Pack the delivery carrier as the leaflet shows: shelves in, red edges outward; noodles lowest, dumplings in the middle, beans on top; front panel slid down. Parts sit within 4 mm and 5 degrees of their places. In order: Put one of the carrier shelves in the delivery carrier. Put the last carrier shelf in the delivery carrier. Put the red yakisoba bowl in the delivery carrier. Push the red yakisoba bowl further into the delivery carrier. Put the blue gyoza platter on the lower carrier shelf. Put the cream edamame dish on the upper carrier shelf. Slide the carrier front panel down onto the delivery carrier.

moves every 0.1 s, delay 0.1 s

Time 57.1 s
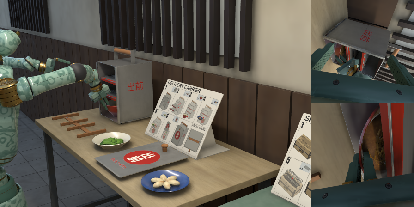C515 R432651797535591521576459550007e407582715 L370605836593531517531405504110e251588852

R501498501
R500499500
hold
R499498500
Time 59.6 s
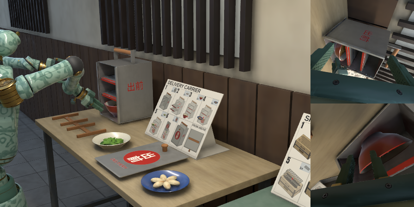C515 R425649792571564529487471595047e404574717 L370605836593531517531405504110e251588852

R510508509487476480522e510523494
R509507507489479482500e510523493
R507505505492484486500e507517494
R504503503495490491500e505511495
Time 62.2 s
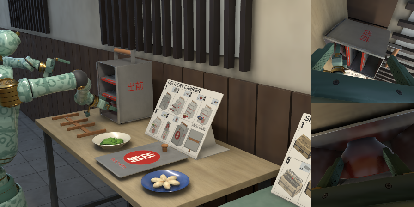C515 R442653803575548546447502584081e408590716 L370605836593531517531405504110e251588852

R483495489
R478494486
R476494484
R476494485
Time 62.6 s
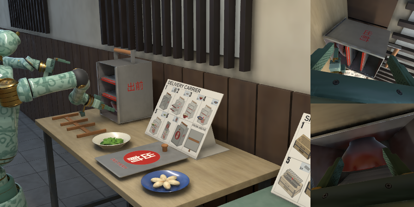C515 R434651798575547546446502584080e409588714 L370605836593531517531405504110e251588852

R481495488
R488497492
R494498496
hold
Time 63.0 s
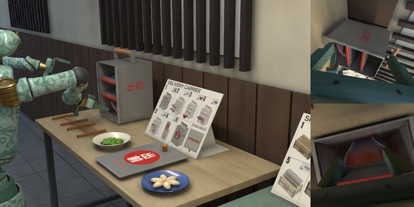C515 R427650794575547547446502584080e410586712 L370605836593531517531405504110e251588852

hold
hold
R501499492503503501460e501499497
R504499483507506503460e505500489
R508497472512511505460
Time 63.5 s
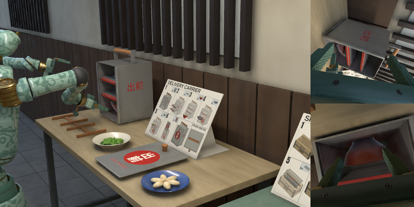C515 R427649793575547546448500585067e410586711 L370605836593531517531405504110e251588852

R511497462517515506482
R513497456520517506500
R514497452521519507500
R514497451521520508500e510511461
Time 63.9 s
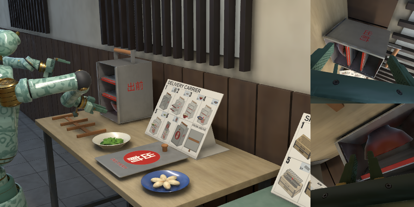C515 R431648778580543541466476591022e415589699 L370605836593531517531405504110e251588852

R514497451521519507500e507510461
R514497450522519507500e505512458
R514497450522519507500e502512458
R514497451521519507500
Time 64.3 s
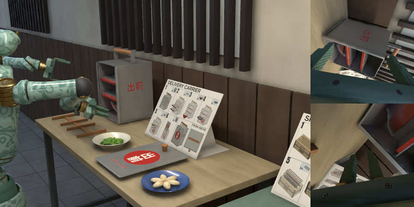C515 R437647757586541532495446584022e419594682 L370605836593531517531405504110e251588852

R513498451521519508500
R513498451521520508500
R513499451521520507500
R512498451521519507500e488502456
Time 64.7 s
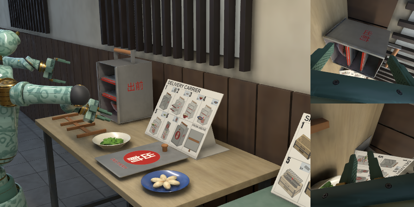C515 R442646736588543520523424560022e418598662 L370605836593531517531405504110e251588852

R512498452521519507500e486497455
R512498454521518507500
R510499458519516506500
R508499467514513505500
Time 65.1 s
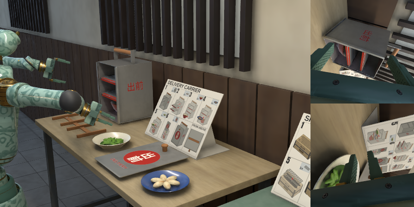C515 R447646716588547510544413525022e411598643 L370604836593531517531405504110e251588852

R505499478509509504500
R502499490
R501499497501501500500
hold
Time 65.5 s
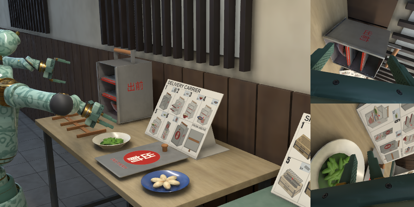C515 R450646706586551505551414505022e406598634 L370605836593531517531405504110e251588852

hold
hold
B499498500
B497493500
B495487500
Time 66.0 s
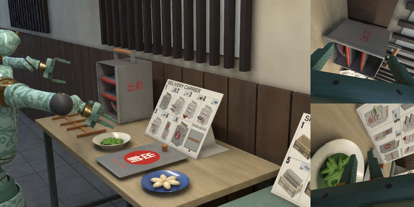C515 R450645706586551505550414505022e406598633 L370605836593531517531405504110e251588852

B494481500
B492476500
B490471500
B488467500
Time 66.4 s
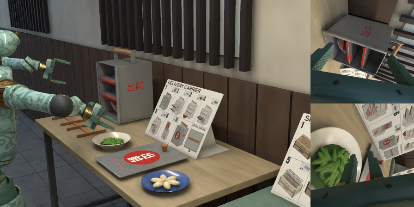C515 R452646698586551505550414505022e408598626 L372605828593531517531405504110e253588844

B487463500
B485458500
B484454500
B483452500
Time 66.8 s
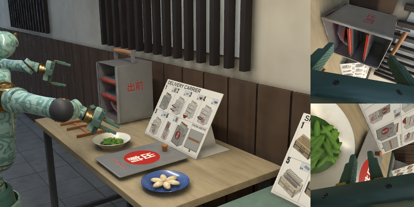C515 R456645682586551505550414505022e412598609 L376605812593531517531405504110e256588828

B482449500
B481447500
B481446500
B481445499
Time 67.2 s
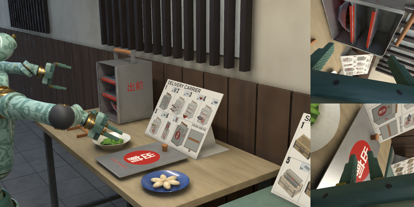C515 R461645660586551505550414505022e417598587 L381605790593531517531405504110e262588806

B480444499
B480444500
B481446500
B482448500
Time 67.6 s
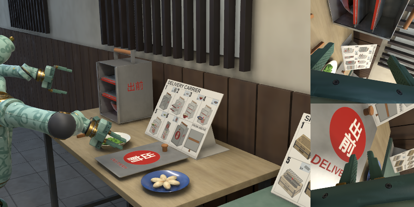C515 R467645635586551505550414505022e423598563 L387605765593531517531405504110e268588781

B482449500
B482451500
B484454500
B485457500
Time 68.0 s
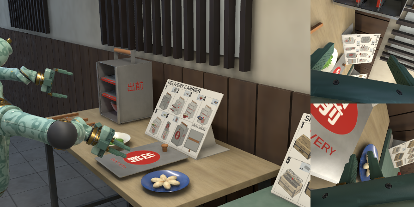C515 R472646612586551505550414505022e428598540 L392604742593531517531405504110e273588759

B486462500
B488466500
B490471500
B491476499
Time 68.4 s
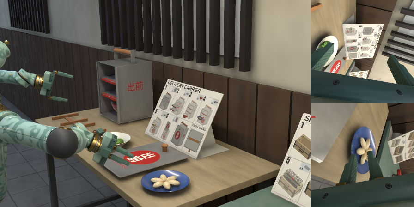C515 R476645595586551505550414505022e432598523 L396604725593531517531405504110e277588742

B493481499
B495486500
B497492500
hold
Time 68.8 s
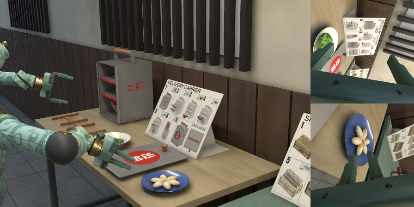C515 R478645586586551505550414505022e434598514 L398604716593531517531405504110e279588733

hold
hold
hold
R500505499
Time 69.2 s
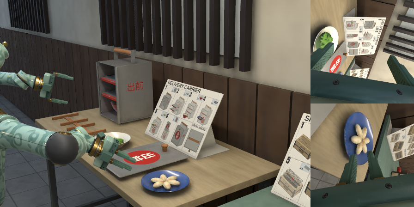C515 R478645585586551505550414505022e434598513 L398605716594531517531405504110e279588732

R501511499
R502520498
R505525497
R509524498
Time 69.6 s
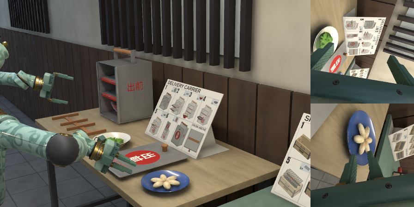C515 R478650585586550505550414505022e434600514 L398605716594531517531405504110e279588732

R512520499499500500500
R514515500
R514511501500500500500
R513507501
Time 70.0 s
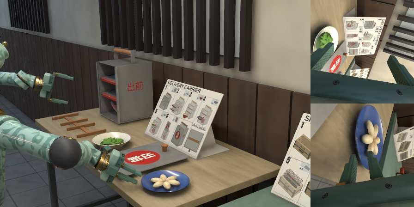C515 R483659584586550504550414506022e435603516 L398605716593531517531405504110e279588732

R511505500
R508504500
R505503500
hold
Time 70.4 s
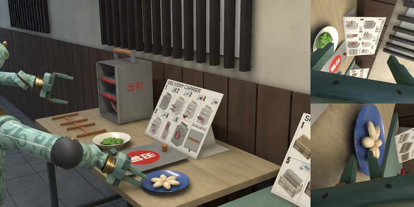C515 R488662585586550504550414505022e436603517 L398605716594531517531405504110e279588732

hold
hold
R499499500500500500478
hold
R500499500
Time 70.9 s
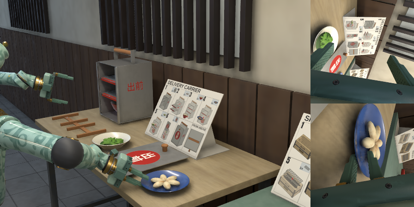C515 R489663585586551504550414505009e436604518 L398605716594531517531405504110e279588732

hold
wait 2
R500495500
R499491501e500494498
R496483505500499499500e501492500
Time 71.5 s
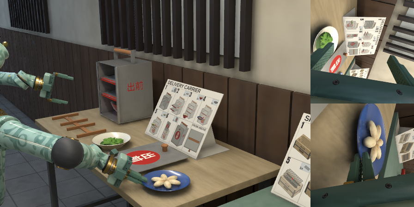C515 R489662585586551504551414505004e436603517 L399605716593531517531405504110e279588732

R492478511500497497500
R485475521500495497500
R479476530501493498500
R474477538501492498500
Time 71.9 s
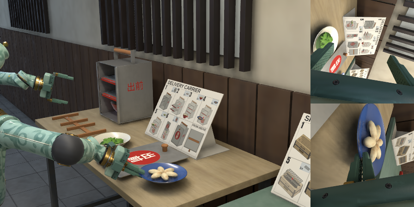C515 R486655589586551508550414507004e437601518 L399605716593531517531405504110e279588732

R472478541501491498500e512496526
R471478541501491498500e512494529
R470477541501490498500e511494531
R470478542500490498500e511495534
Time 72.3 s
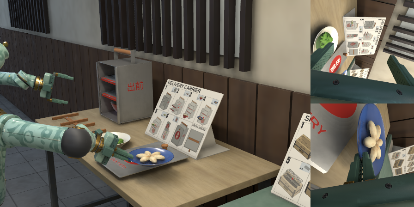C515 R474646606584550518549414513004e442599528 L399605716593531517531405504110e279588732

R471478542501490498500e509494537
R470478541501491498500e508493537
R470478540501491497500e506493539
R470478541501490497500e504491539
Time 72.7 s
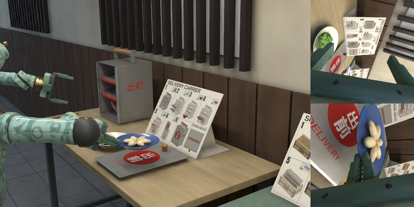C515 R462637624581550530546413519004e446596543 L399605716593531517531405504110e279588732

R471479541501490498500e502490538
R472479538501491498500e500490536
R473480535501492498500e498490535
R479484527502494498500e497492527
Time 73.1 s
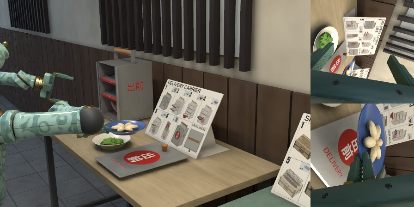C515 R450629642577549541542413525004e447591560 L399605716593531517531405504110e279588732

R487489518502496498500
R493494508501498499500
hold
hold
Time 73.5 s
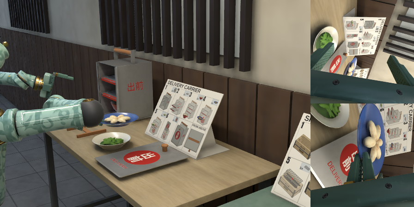C515 R444625650574548546540412527004e446589568 L398605716593531517531405504110e279588732

R500498499501500498500
hold
R500498500501500498500
B500503500
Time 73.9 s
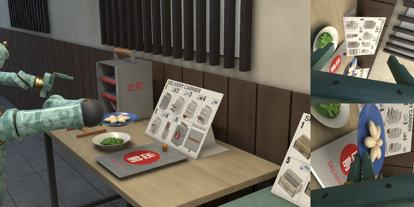C515 R444625650575548546539412527004e446589568 L398605716593531517531405504110e279588732

B501510500
B503518500
R498498501 B504525500
B505532500
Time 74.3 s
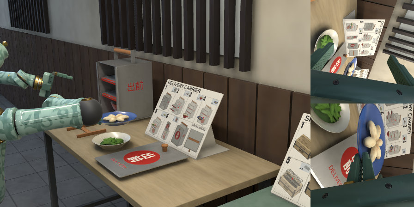C515 R441625655575547546539412527004e444589572 L396605721593531517531405504110e277588736

B506538499
B507544499
B508550500
B509556500
